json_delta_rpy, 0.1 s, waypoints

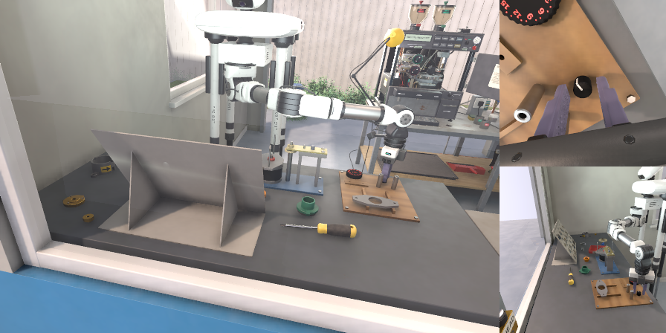R 459 606 31, -1 0 -100, -92 39 1, 33. Base. Camera 1536 324 517, -89 -18 -43, -22 97 4

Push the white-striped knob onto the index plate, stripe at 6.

{"arm": {"position": {"x": 0.0, "y": 0.1, "z": -6.0}, "rotation": {"roll": -0.1, "pitch": -0.2, "yaw": -1.0}}, "base": {"forward": 0.4, "left": 0.1, "turn_left": 0.0}}
